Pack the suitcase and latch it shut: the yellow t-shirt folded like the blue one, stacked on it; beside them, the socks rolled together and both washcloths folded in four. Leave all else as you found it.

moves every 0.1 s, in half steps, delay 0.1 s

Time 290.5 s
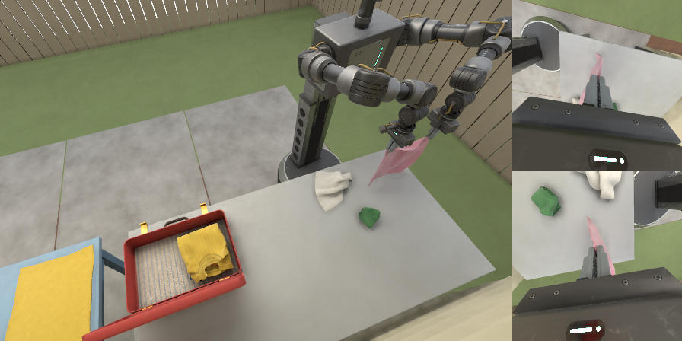C555 R644719427500600501468499595004e588627415 L694720444500600501531501405002e730629489

hold
hold
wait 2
R496498509 L496498509
R492498519502502500500 L494496519502498500500
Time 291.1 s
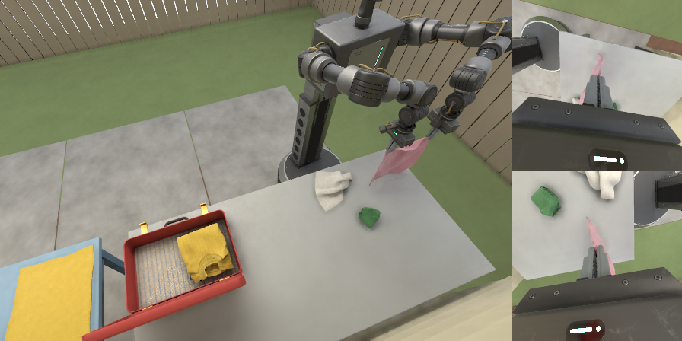C555 R644719427500600501468499595004e588627415 L694720444500600501531501405002e730629489

R486496532504500501500 L490494533504498501500
R480494541506500503500 L486492542506498503500
R476494551507500503500 L482494552507500503500
R475496558509502504500 L481494559509500504500
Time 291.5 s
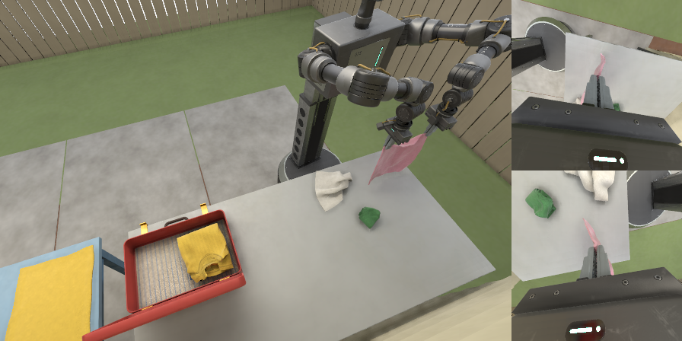C555 R642719432499600502468497595004e587627415 L692719450499600503532503405002e732628491

R474498562509500504500 L480496561510498502500
R473498560509500504500 L480496561510498502500
R474498560509500504500e498498500 L478498561509498504500e508494510
R476500561511502504500e500498500 L478500563509500504500
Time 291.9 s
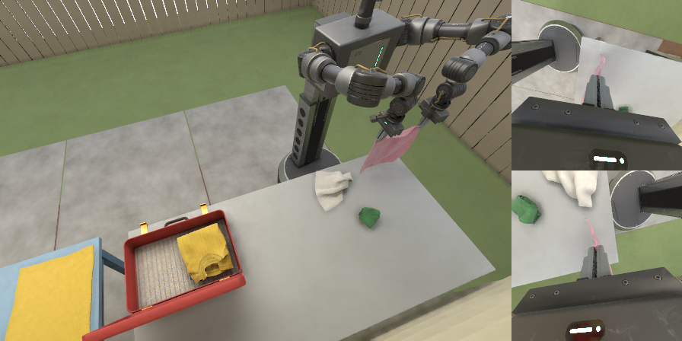C555 R636718444497600508468492594004e586627415 L689718462497600508532509406002e735628493

R477500567513500505500 L479502567511500504500
R477504571513500505500 L477504571513500505500
R476508573513500505500 L476506573515500505500
R474512573515500505500 L474510573515500505500
